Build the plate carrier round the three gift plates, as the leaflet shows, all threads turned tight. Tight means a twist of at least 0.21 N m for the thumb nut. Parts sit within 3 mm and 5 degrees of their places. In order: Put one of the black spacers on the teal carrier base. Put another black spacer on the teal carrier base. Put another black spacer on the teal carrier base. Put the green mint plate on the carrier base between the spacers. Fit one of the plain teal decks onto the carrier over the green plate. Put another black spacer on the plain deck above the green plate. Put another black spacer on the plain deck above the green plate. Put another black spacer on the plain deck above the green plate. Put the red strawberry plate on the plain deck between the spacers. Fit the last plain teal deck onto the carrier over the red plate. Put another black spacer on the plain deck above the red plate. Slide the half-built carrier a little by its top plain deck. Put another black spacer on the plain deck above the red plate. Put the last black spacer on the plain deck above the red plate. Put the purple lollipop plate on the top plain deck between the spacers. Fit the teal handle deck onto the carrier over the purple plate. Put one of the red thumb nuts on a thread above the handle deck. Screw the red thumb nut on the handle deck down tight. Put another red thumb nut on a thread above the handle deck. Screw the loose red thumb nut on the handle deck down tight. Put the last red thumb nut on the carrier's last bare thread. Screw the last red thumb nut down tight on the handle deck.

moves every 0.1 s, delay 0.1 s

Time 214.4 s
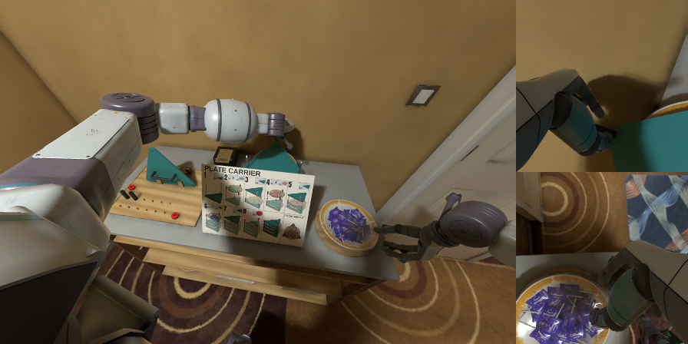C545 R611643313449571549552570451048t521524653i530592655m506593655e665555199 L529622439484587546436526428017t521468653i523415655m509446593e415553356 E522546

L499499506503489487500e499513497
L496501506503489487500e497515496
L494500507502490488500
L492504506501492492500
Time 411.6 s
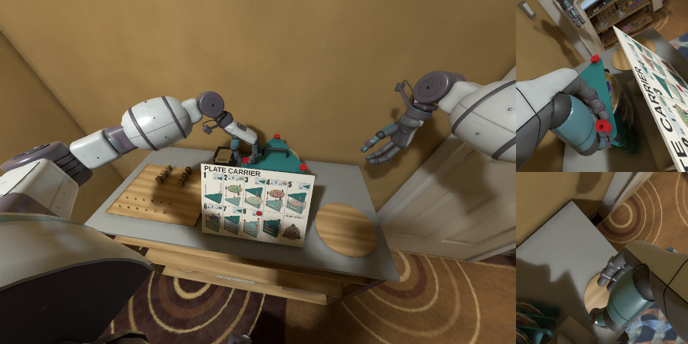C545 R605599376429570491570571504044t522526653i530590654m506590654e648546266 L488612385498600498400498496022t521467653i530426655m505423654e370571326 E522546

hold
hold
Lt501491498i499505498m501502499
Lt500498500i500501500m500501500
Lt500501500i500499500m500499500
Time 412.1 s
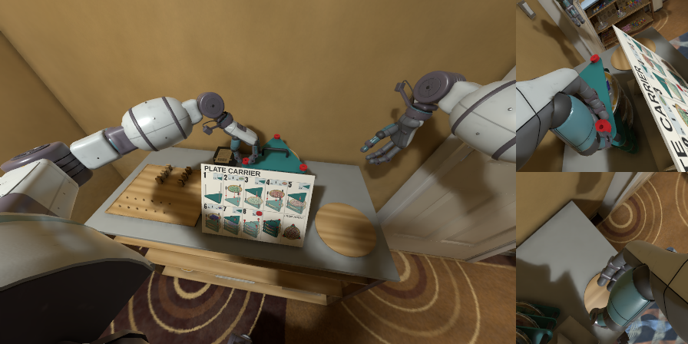C545 R605599376429570491570571505044t522526653i530590654m506590654e648546266 L488613385498600498400498496022t521467653i530425655m506423654e370571326 E522546

hold
Lt500501500m500499500
Li500499500m500499500
Lt500504500i500496500m500496500
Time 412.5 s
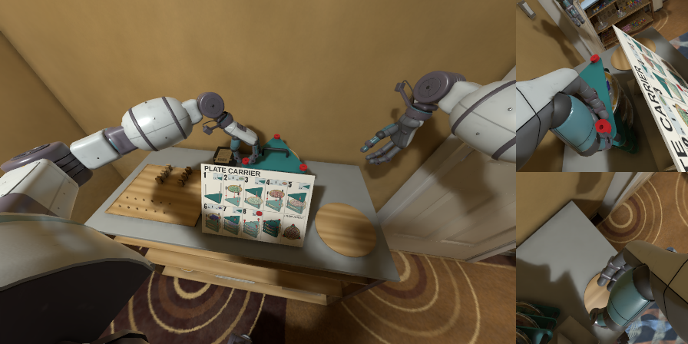C545 R605599376429570491570571504044t522526653i530590654m506590654e648546266 L488613385498600498400498496026t521469653i530424655m505422654e370571326 E522546

Lt501506500i500490500m500493500
Lt501504500
Lt501500500m500496500
Lt500497500
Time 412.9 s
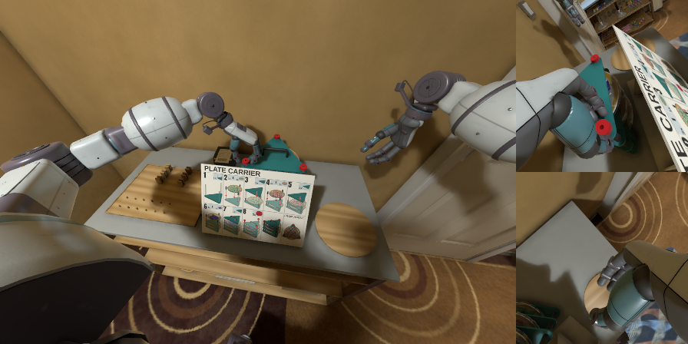C545 R605599376429570491570571504044t522526653i530590654m506590654e648546266 L488613385498600498400498496038t521474653i530415655m505415654e370571326 E522546

hold
L498500502
L492500510501500498500
L488500512501501497500
L492500501
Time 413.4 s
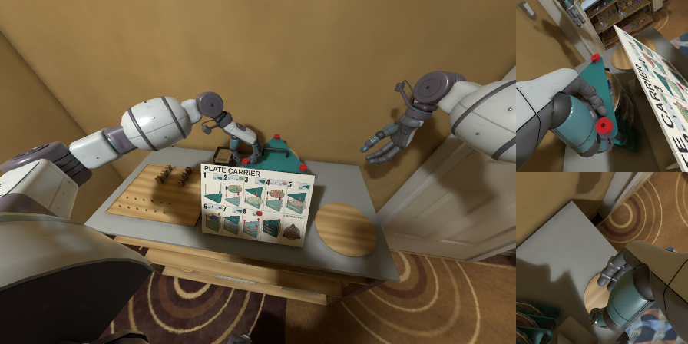C545 R605599376429570491570571505044t522526653i530590654m506590654e647546266 L486613387499600499400499496036t521471653i530414655m505414654e370571325 E522546

L498500491
L499500486i500505499
L499500485i500506499
L500500485
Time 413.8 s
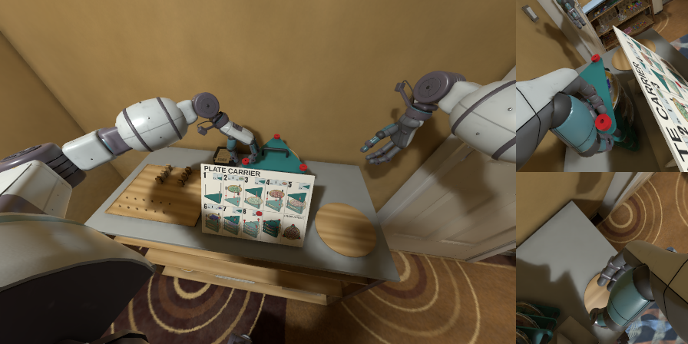C546 R605599376429570491570571504044t522526653i530590654m506590654e647546266 L485613385501600499400501497038t521471653i530411655m505414654e367570323 E522546

L499500484500500500500
L494500485i500499500m501504499
L495500489m501505499
L506500498m501507499
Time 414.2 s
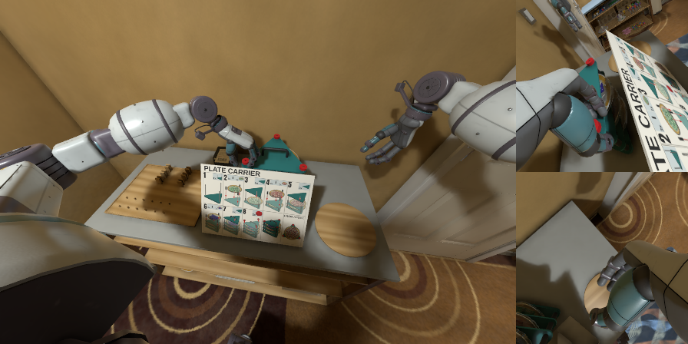C546 R605599376429570491570571504044t522526653i530590654m506590654e647546266 L484613379501600500400501497038t521471653i530416654m505409655e364568320 E522546

L517500507m501506498
L523501511m501504499
L520501511m500499500
L507500510m499498501
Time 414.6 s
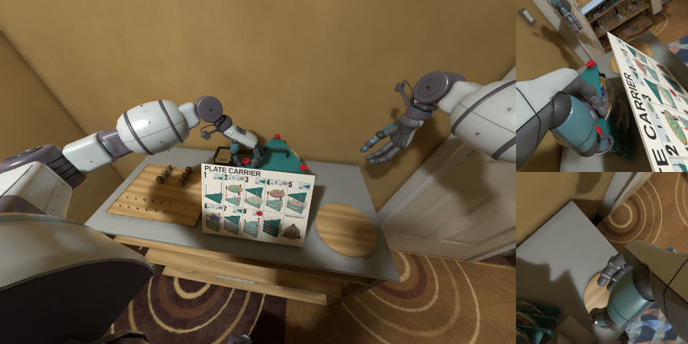C545 R605599376429570491570571505044t522526653i530590654m506590654e648546266 L490613381501600499400501497035t521471653i530414654m507416654e369572324 E522546

L495499510
L493500512t495495499e501496502
L498500515t494495499m500499500
L504501516t493494498
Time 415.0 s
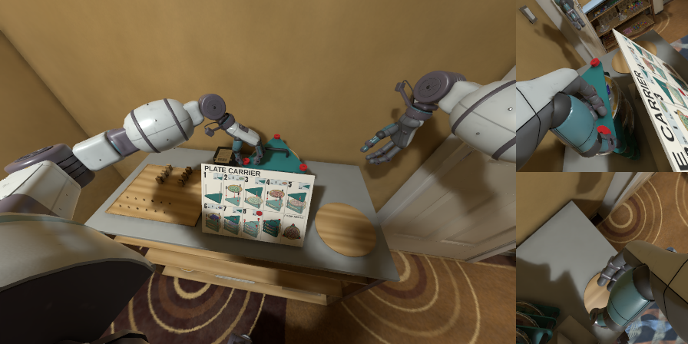C545 R605598376429570491570571505044t522526653i530590654m506590654e648546266 L491613385501600499400501496039t526474654i530414654m506415655e371572327 E522546

L505501513t493492498
L496500509t495490498
L484499506t499490498
L477500504t501495499
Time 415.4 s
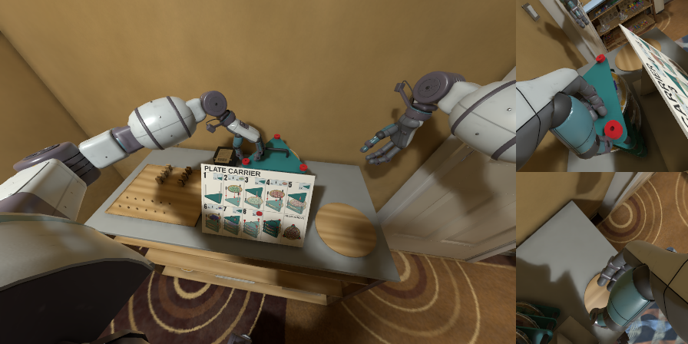C546 R605599376429570491570571504044t522526653i530590654m506590654e647546266 L490613390501600499400501496036t518471653i530414654m506414655e373572327 E522546

L479500502t503502501
L493500497t503504501
L504501491t502504501
L505502486i500507499
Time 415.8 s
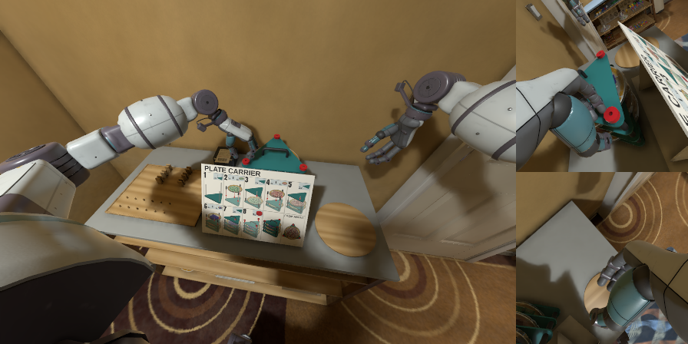C545 R605599376429570491570571505044t522526653i530590654m506590654e648546266 L484613391502600500400502496037t520468653i530408655m506414655e369571325 E522546

L502501484i500507500
L499499484i500507499
L498499485
L499500485i500506499
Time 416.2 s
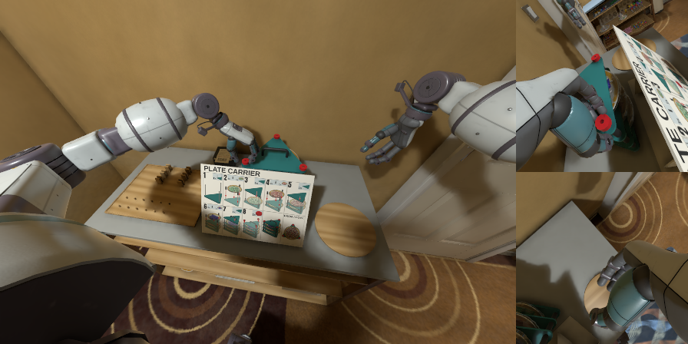C545 R605599376429570491570571504044t522526653i530590654m506590654e647546266 L485613385501600500400501496037t521470653i530412655m506413655e367570323 E522546

L499501485
L495501485i500498500m501505498
L495500489m501506498
L505500498i500497500m500507498
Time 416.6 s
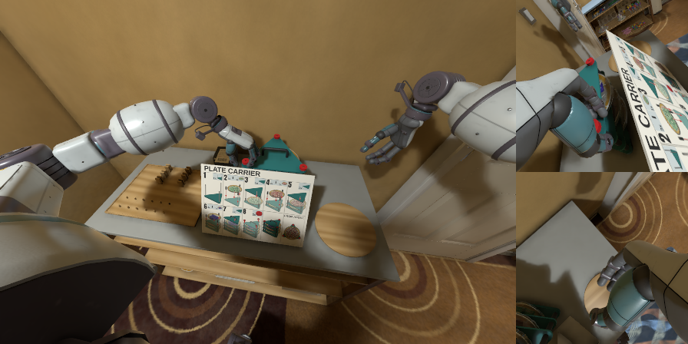C546 R605599376429570491570571504044t522526653i530590654m506590654e647546266 L484613379501600500400501496036t521470653i530417654m506409655e364569320 E522546

L516500506m500507499
L523501511
L521501512m500499500
L507500510i500499500e508501507
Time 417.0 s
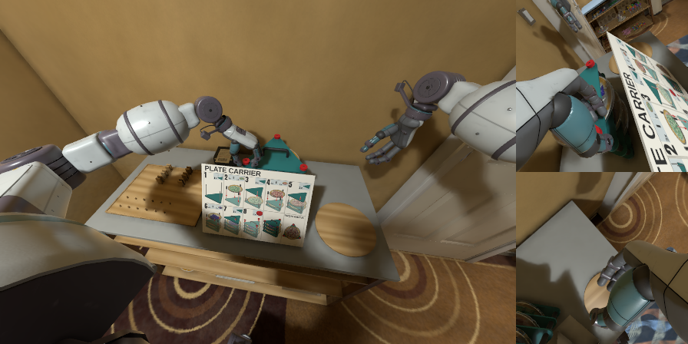C545 R605599376429570491570571505044t522526653i530590654m506590654e648546266 L490613381501600499400501497034t521470653i530415654m506417654e369572324 E522546

L496499510m500497501
L494500513t495495500
L498501514t494495499
L504501515t494493499
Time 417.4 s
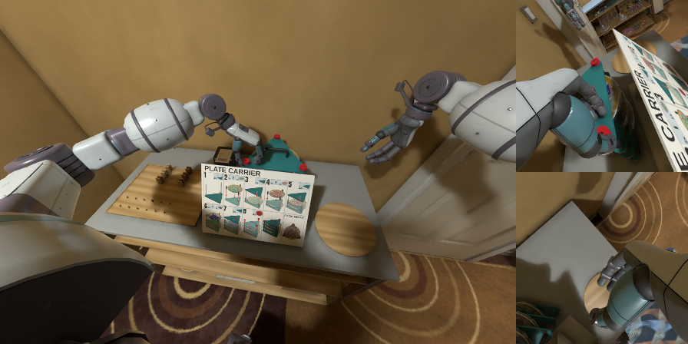C545 R605598376429570491570571505044t522526653i530590654m506590654e648546267 L491613385501600499400501496040t525475654i530414654m506414655e371572327 E522546

L505501514t494492499
L496501510t495490499
L484500505t498490499
L477499503t501495499
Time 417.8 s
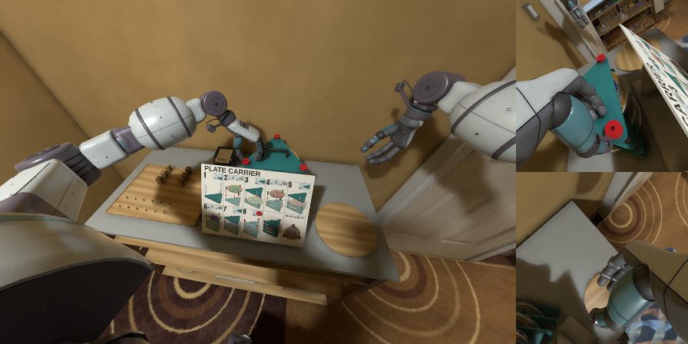C546 R605599376429570491570571504044t522526653i530590654m506590654e647546266 L490613390501600499400501497037t518471653i530414654m506414655e373573327 E522546

L479499502t503502500
L492501497
L504502492t502504501i500505500
L506502487i501508500
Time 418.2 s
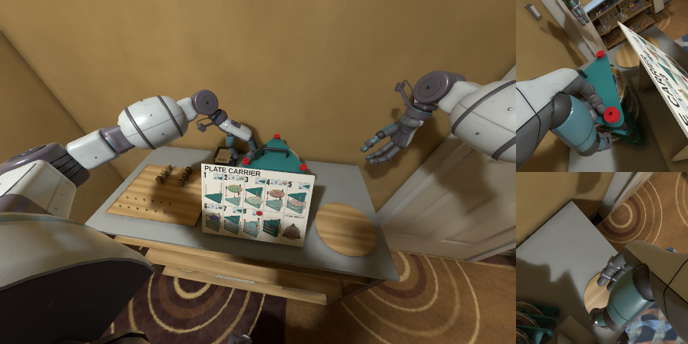C545 R605599376429570491570571505044t522526653i530590654m506590654e648546266 L484613391502600500400502496037t520468653i529408655m506414655e369571325 E522546

L503500484t501501500i501507500
L499499484i501507499
L498500484
L499501485i500506499
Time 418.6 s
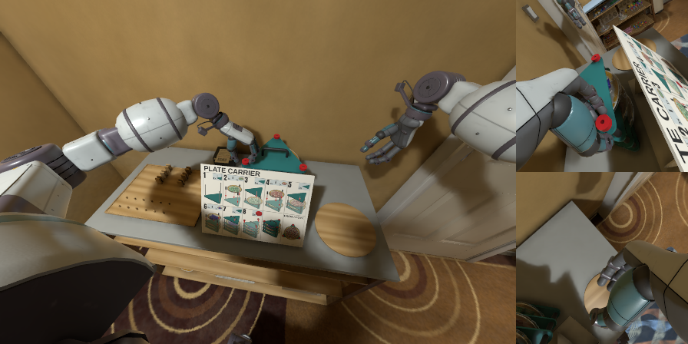C546 R605599376429570491570571504044t522526653i530590654m506590654e647546266 L485613385501600500400501496037t521470653i530412655m506414655e367570323 E522546

L499501485i500504499m500503499
L495501485i500498500
L495500489i500496500m500506498
L505500498
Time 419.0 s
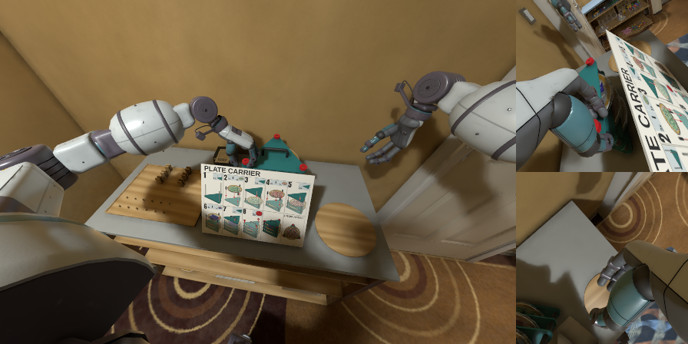C546 R605599376429570491570571504044t522526653i530590654m506590654e647546266 L484613379501600500400501496036t521470653i530418654m506409656e364569320 E522546

L516501506m500507498e514506512
L523501510
L520500512m500499500
L507500511
